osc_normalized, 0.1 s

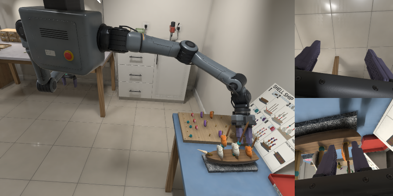R -43 -896 858, -59 -20 -78, 33 -95 0, 33. L 414 369 710, 0 0 -100, 0 100 0, 94. Base. Camera -758 -571 1430, 84 18 -51, 25 -97 6

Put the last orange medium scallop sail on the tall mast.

[0.132, 0.053, 0.013, -0.002, 0.007, -0.017, 0.30, 0.000, 0.000, 0.000, 0.000, 0.000, 0.000, -1.00, 0.000, 0.000, 0.000]
